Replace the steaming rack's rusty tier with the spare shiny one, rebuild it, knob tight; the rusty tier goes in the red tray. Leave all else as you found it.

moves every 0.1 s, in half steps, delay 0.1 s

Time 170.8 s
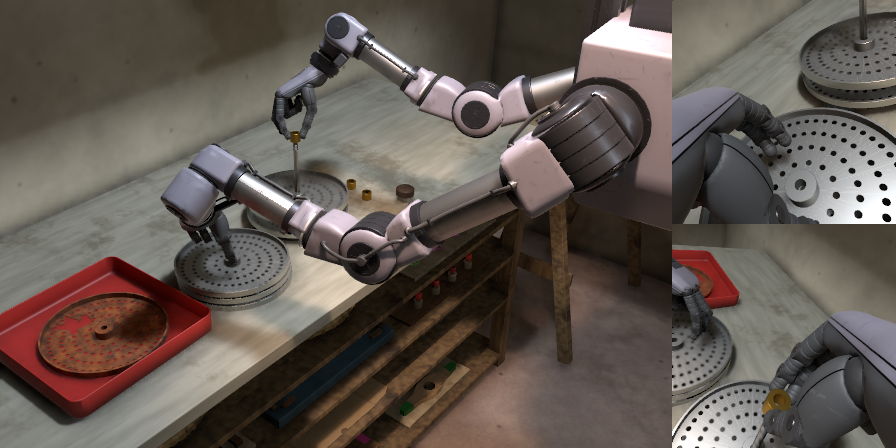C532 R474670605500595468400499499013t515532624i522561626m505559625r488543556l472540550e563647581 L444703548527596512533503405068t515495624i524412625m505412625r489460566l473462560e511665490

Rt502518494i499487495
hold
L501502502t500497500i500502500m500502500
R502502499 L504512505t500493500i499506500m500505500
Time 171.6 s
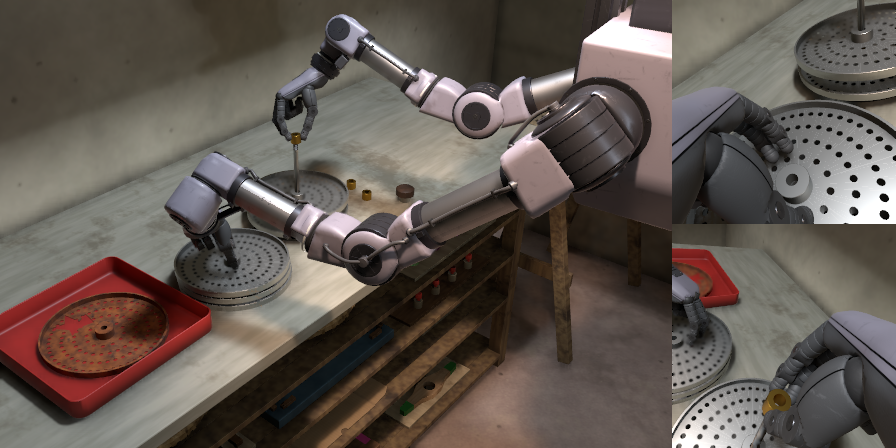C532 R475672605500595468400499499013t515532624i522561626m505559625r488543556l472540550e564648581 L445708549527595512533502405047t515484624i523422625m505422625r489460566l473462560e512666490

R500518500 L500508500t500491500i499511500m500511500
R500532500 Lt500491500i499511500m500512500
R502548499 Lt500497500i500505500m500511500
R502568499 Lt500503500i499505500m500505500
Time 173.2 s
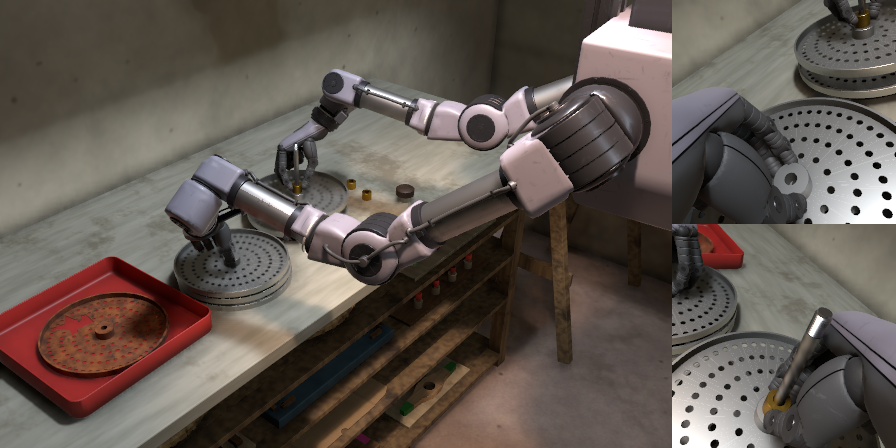C532 R474701605499595468400499498013t515532624i522561626m505559625r488543556l472540550e567654581 L445708549527596512533503405022t514474624i522436625m505438624r489460559l473462554e512666491

L501434504t505476492i499515495m500509497r500499498l500499498
Rt500499500i500501500m500501500 L505416514t504478494i499514496m500507498r500499499l500499498
Rm500501500 L517416534t505476492i499516494m500508497r500499499
R500496500t500498500i500503500m500503500 L530426555t504473491i499518494m500509496r500498499l500499499
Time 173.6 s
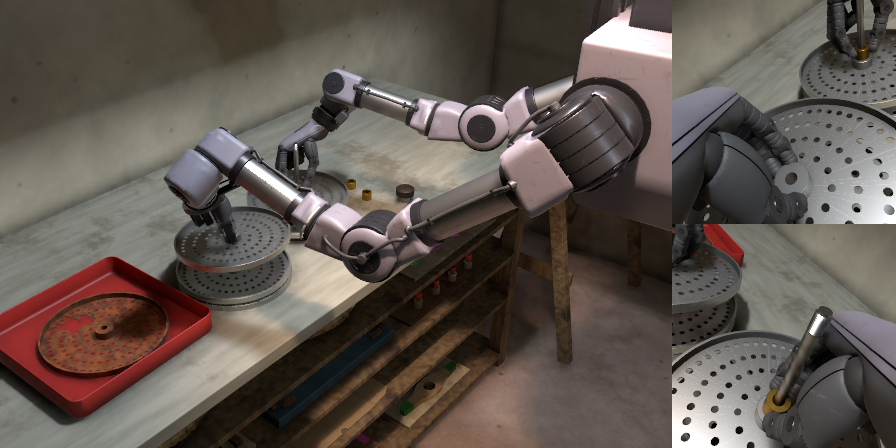C532 R475701605500595468400499498017t515529624i522563626m505560625r488543556l472540550e567654581 L446693552527596512533503406022t515474624i522436626m505438625r488459557l473461552e511665491

R500476503t500493500i501507500m500509500r500499503l500499502 L536432563l500499499
R499458513t500490500i501510499m500511500r500499505l501498505 L536430563
R498458546t500489500i501511499m500512500r500499505l501498506 L533430563
R505470578t500489500i501511499m500511500r500499506l500498505 L535430566
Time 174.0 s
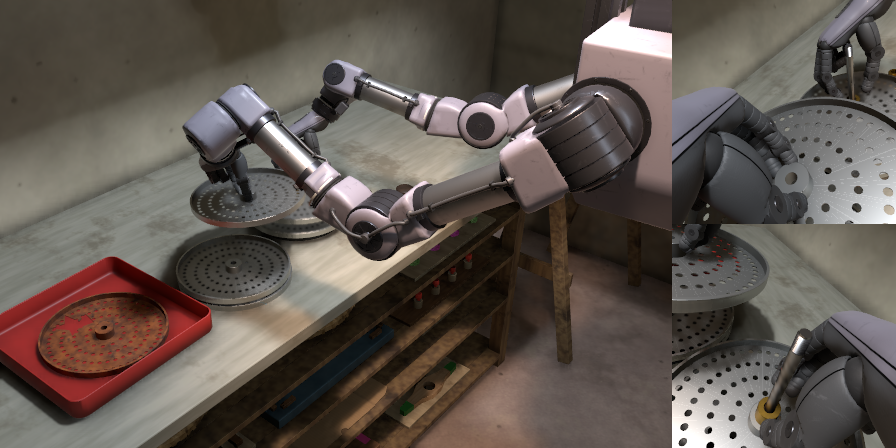C532 R474695607499595468400499498033t515522624i523571625m505570625r488542559l473539554e567653581 L453678565527596512533502406022t515474624i522436626m505438625r488457556l472460551e514662501

R529488588t500489500i501510500m500511500r500499505l500499504 L538440569
R555504583t500491500i501509500m500510500r500499504l500500503 L540448572
R574518568t500495500m500506500 L544472574
R581524557r500499501 L547490582
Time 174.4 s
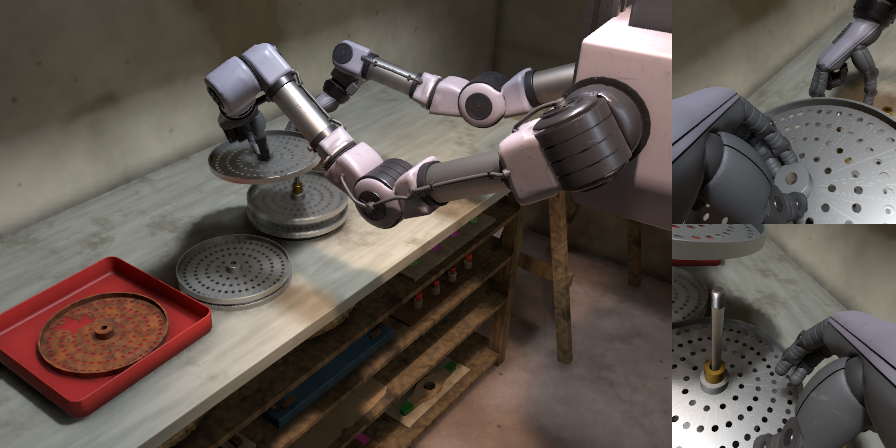C532 R482693626500595468400499499058t515510624i524583625m505583625r489541565l473538559e569648594 L461666581527596512533502405022t515474624i522436626m505438625r488457556l472460551e517655514

R581536555 L549498588
R575544549 L547500582
R557552538 L538504569
R539558526 L529508553
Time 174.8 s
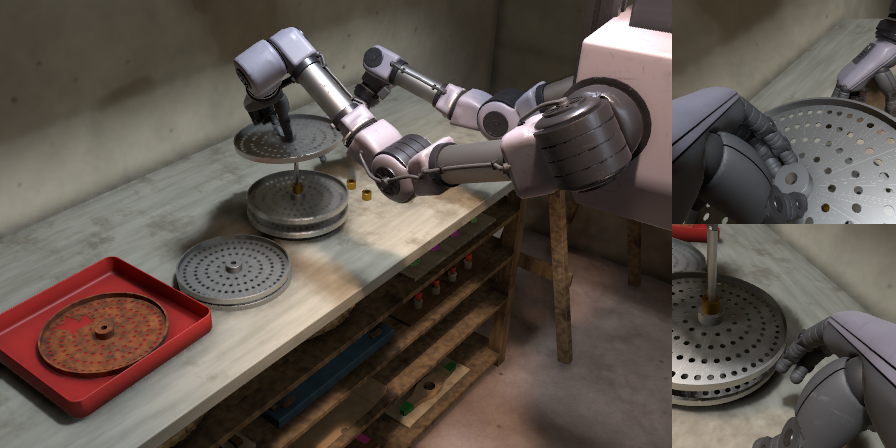C532 R499701638499595468400499499060t514509624i524584625m505584625r489540566l473538559e580659600 L471666599527595512532502405022t515474624i522436626m505438625r488457556l472460551e525650526

R523548515 L516516528
R514534509 L504524509
R506518505 L500518500
R501506502
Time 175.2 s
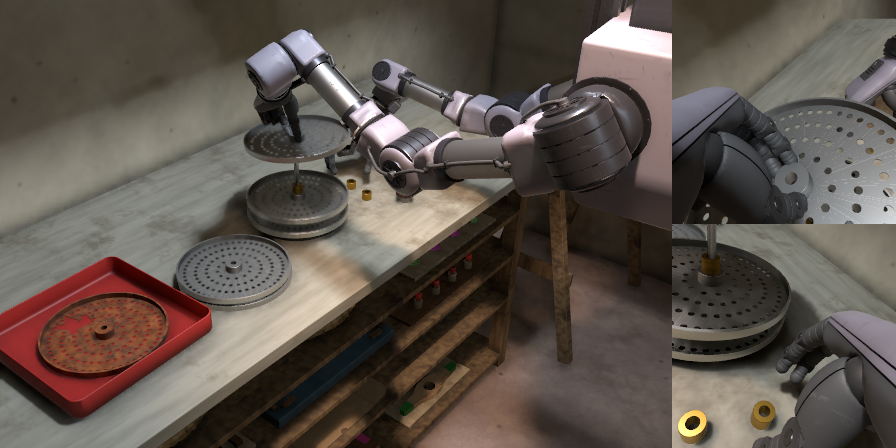C532 R504711641500595467400499498060t514509624i524585625m505584625r489540566l473538559e585662602 L474670605527595512532502405022t515474624i522436626m505438625r488457556l472460551e528649529

hold
Lt505473491i498519493m500508497
R499502498t501503500i500498500m500499500
R500512493t501506500i499494500m500495500 L496500501
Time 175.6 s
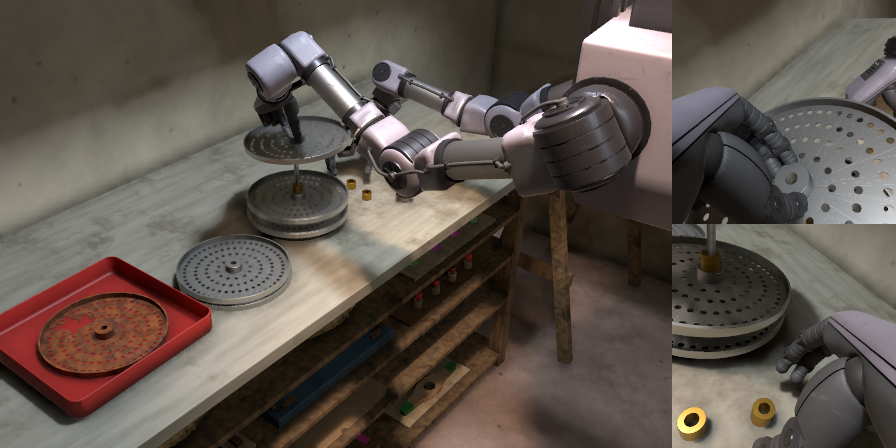C532 R504711641500595467400499498060t514509624i524584625m505584625r489540566l473538559e585662602 L474670605527596512533502405022t515474624i522436626m505438625r488457556l472460551e528649529

R498522487t500510500i499491500m500492500 L494502502
R497526490t500511500i499489500m500489500 L496504501
R498524494t500511500i499489500m500489500 L499506498
R499514498t500510500i499489500m500489500 L500510500
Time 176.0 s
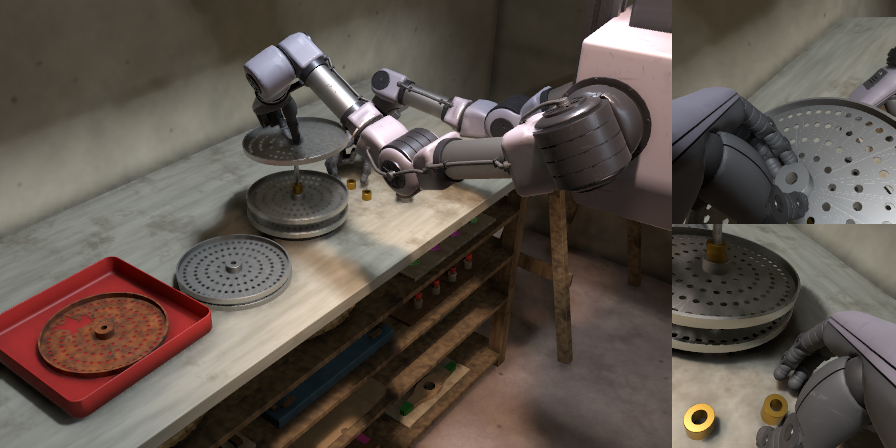C532 R504716639500595467400499498040t515519624i523574625m505575625r489540566l473538559e585663601 L473671605527596512533502405022t516474624i522436626m505438625r488457556l472460551e528649529

R500508500t500509500i499489500m500489500 L500516500
Rt500509500i499489500m500489500 L500530500
Rt500510500i500496500m500495500 L500542500
Rt500501500i500498500m500495500 L502556499
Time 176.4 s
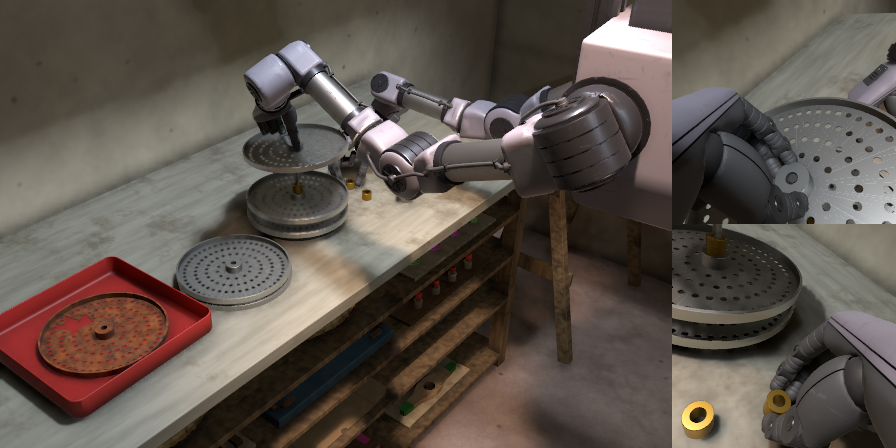C532 R503717639499595468400499498017t515530625i522562626m505561625r489540566l473538559e585663601 L473676605527596512533502405022t516474624i522436626m505438625r488457556l472460551e528650528

Rt501504498i500496498m500499499 L502568499
Rt502513495i499489497m500494497r500501498l500500498 L502564499
Rt503525490i499486495m500490495r500500497 L502558499
Rt503526490i499485495m500490496l500500497 L500544500
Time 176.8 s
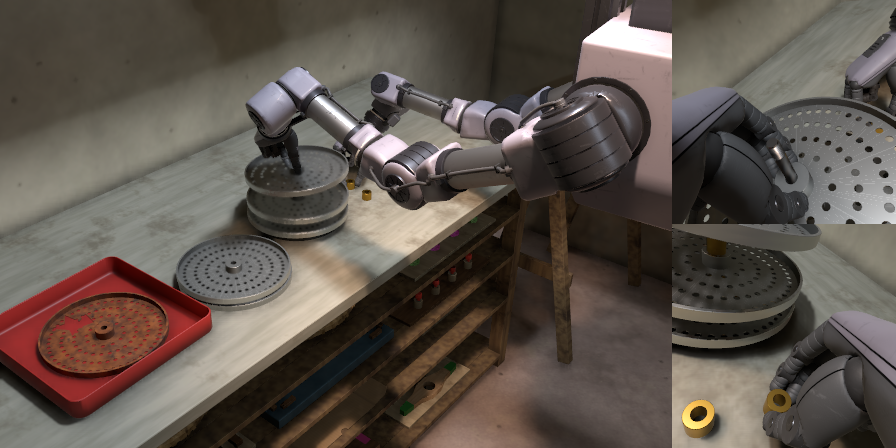C532 R503717639499595468400499498014t515531624i522561625m505559624r489540565l473538558e585663601 L473690605527596512532502405022t516474624i522436626m505438625r488457556l472460551e529654527

Rt502519494i499488496m500493497r500500497 L500530500
Rm500492497r500500497l500500498 L502514499
Rt503521492i499486495m500491496l500500498
Rt503518494i499488496m500493497r500500497l500500498
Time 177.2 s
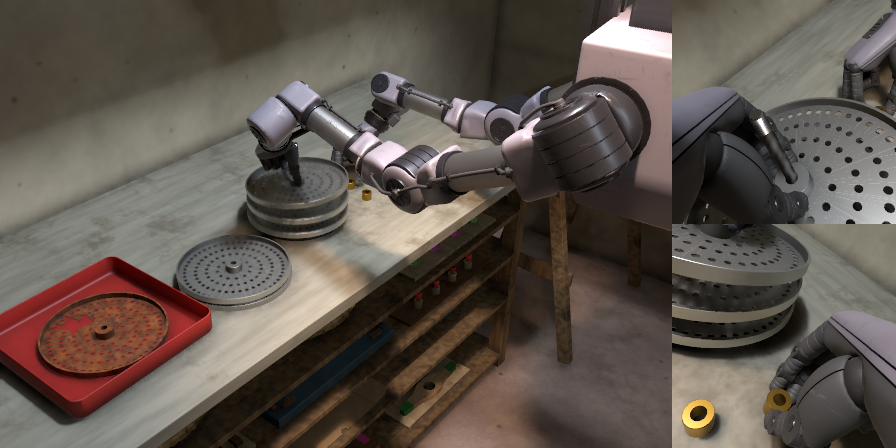C532 R504717639499595468400499498013t514532624i522561625m505559624r489540561l473538556e585663601 L473695605527596512533503405022t516474624i522436626m505438625r488457556l472460551e529655526

Rt503519494m500492497l500501498
R502498499t503520493i499487496r500501497l500501498 L500502500t503480494i499515494m500505498
R502480499t504523492i499486495m500490496l500501498 L500500500t501493499i500505499m500502500
R500456500t503517494i499488496m500493497r500501498l500501498 Lt500501500i500499500m500499500
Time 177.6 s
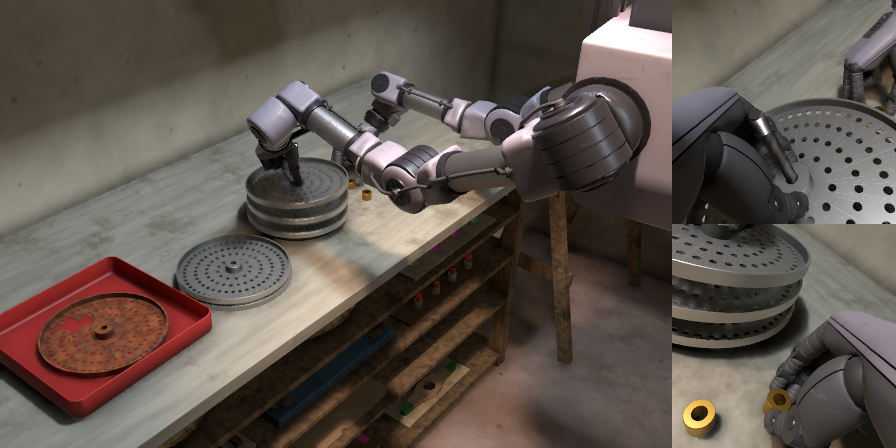C532 R504717639500595467400499498013t514532624i522561626m505559625r488541558l473539553e585663601 L473695605527596512533503405022t516474624i522436626m505438625r488457556l472460551e529655526

R498430501r500501499 L500498500
R500412500r500501499l500501499 L500496500i500499500m500499500
R499404498t503520493i499486495m500492496r500502499l500501499 L499480498t500500499m500499500
R494402495t503523491i499485494m500491495 L490462497t500502500i500497500m500497500
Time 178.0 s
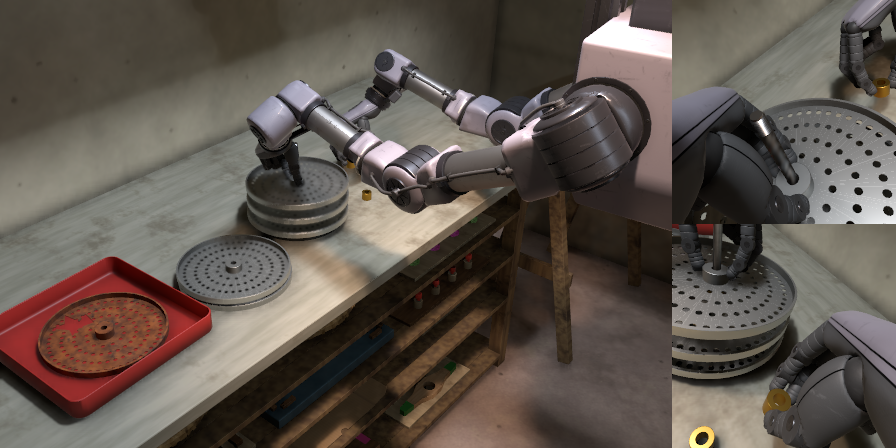C532 R504700639499595468400499499013t515532624i522561626m505559625r488542556l472540551e585664601 L473695605527595512533502405026t516476624i522433626m505437625r488457556l472460551e529655526

R474416474t504525490i499484494m500489495 L463460490t500506500i501493500m500491500r500501503l500501502
R455428451 L434466476t500508500i501491499m500489500r500502506l500501504
R441442436m500490495 L424480454t500509500i501490499m500488500r500503507l500501504
R440444435 L433492435t499510500i501490499m500488500r500502506l500501505
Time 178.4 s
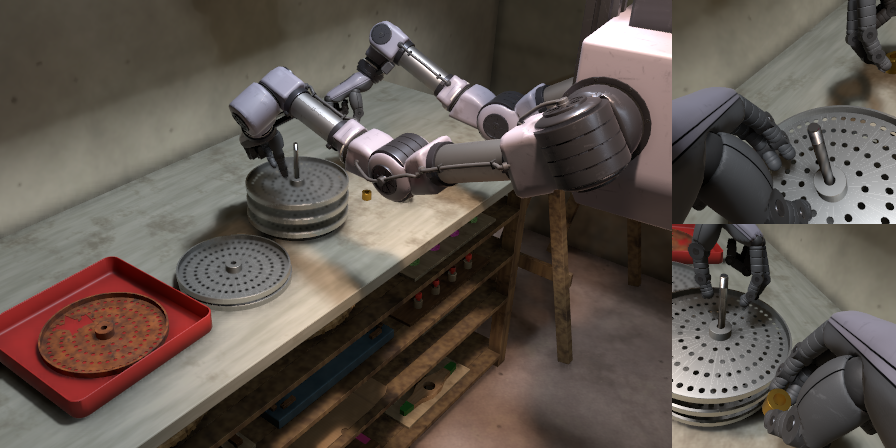C532 R497683631499595468400499499012t515532624i522561625m505559625r488543555l472540551e580660598 L464687601527596512533502405040t516482624i523426625m505427625r488458560l473461553e523649525

R444448437t504522492i499485495m500491496 L454504422t499511500i501489500m500488500r500501504l500501504
R444446437t503517495i499488496m500494497 L466510411t500510500i501490500m500490500r500500503l500501504
R440452435 L468514405t500505500
R441462436 L470516408
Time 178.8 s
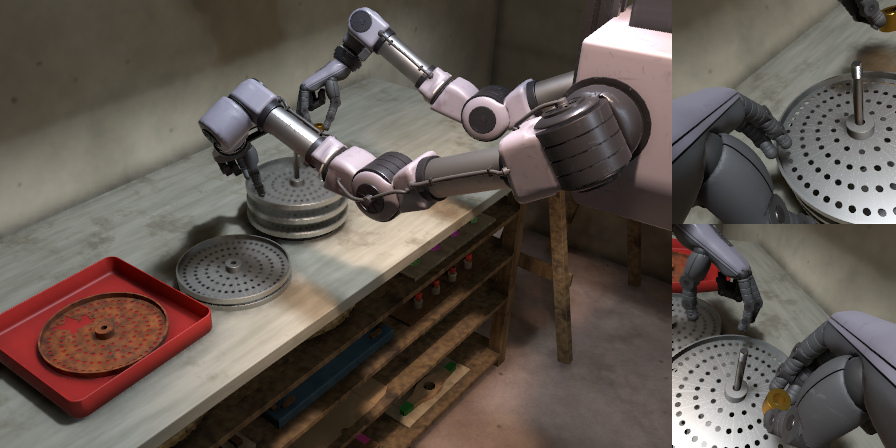C532 R485671617500595468400499499013t515532624i522561626m505559625r488543555l472540551e570653590 L454688583527596512533503405065t515494624i524413625m505414625r489460565l473462558e516653515

R449478443 L472528414
R460494455 L475544417
R477512475 L475554422
R491522491 L477554428
